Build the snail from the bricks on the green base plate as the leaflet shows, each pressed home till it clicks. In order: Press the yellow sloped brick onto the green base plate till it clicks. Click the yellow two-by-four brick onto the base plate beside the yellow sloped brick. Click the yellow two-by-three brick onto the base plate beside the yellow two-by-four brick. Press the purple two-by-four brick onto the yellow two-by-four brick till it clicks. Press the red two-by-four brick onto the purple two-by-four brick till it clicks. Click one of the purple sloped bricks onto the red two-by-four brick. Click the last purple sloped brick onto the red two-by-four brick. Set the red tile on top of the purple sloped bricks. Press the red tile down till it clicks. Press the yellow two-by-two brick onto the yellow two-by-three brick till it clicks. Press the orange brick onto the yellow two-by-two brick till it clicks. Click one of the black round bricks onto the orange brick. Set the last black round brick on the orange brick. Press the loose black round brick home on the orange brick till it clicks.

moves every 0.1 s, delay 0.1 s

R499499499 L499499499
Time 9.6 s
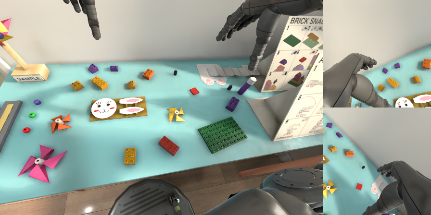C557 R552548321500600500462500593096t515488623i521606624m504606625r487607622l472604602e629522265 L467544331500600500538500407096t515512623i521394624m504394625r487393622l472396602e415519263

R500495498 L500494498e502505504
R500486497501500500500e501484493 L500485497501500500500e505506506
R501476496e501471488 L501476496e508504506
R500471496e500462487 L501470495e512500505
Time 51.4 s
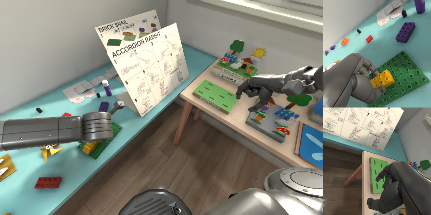C552 R581589325500600500461500592028t515517624i515576625m506544574r490540566l479539560e620508238 L445630307500600500588500453015t516473624i516432625m506455563r490457556l478458551e397563265

Lt500501500i500499500
L499497500t500502500i500498500
L499489499t500509500i500491500m500501504r500501504l500502502
L497479498500502500500m500500506l501502503e498478499
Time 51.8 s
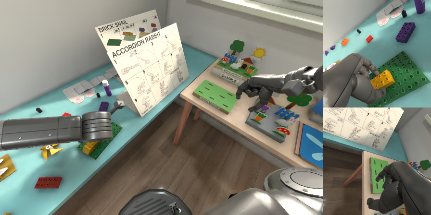C552 R581589325500600500461500592028t515517624i515576625m506544574r490540566l479539560e620508238 L445630307500600500588500453019t515476624i516430625m506455563r490457556l478458551e397563265

L489476493500508500500t500506500i500495500m500500506r500502507l500502505e488467489
L479479488500514500500i499500500m500500506l500500504e476469475
L472486484500518500500t499499500m500501505r500500503l500500502
L470491483500520500500t500499500r500500502l500500502
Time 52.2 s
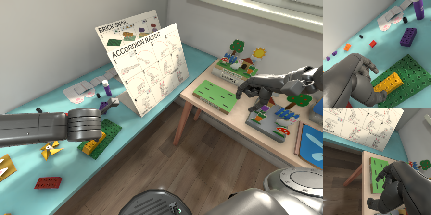C552 R581589325499600500461500592028t515517624i515576625m506544574r490540566l479539560e620508238 L440622305500600500583500444030t515484624i516423625m506456570r490459562l478461556e392553260

L470495483500521500500m500500502r500500502
L470496483500521500500l500500502
L470497483500520500500r500500502
L471498483500520500500l501500501
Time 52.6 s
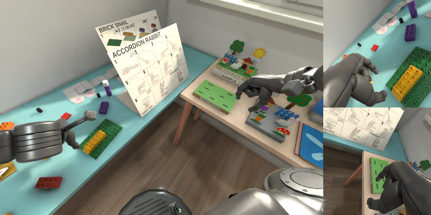C552 R581589325500600500461500592028t515517624i515576625m506544574r490540566l479539560e621508239 L429619298500600500564500423028t515483624i515423625m506456574r490459565l478461558e379550241

L472499482500520500500
L474498481500520500500
L476498479500520500500l500500501
L477498479500521500500
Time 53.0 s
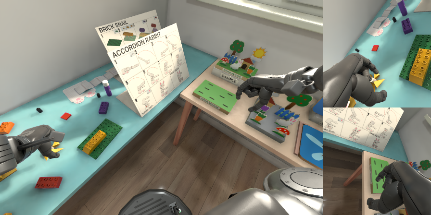C551 R581589325500600500461500592028t515517624i515576625m506544574r490540566l479539560e621508239 L418618291499600500540500408028t515483624i515423625m506456574r490459566l479461559e371551216

L479498478500521500500
L481498476500520500500r500501500
L483498474500520500500
L485499474500521500500
